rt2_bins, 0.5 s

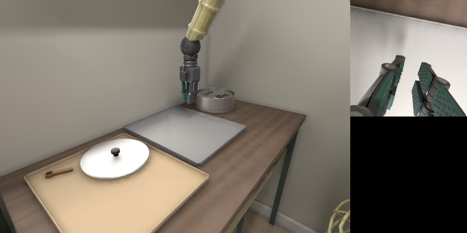R 638 -527 114, 0 0 -100, -70 71 0, 23. Base. Camera 651 366 408, 6 -92 -40, -100 -6 -1

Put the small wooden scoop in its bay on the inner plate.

0 195 198 119 129 128 112 202 128 128 128
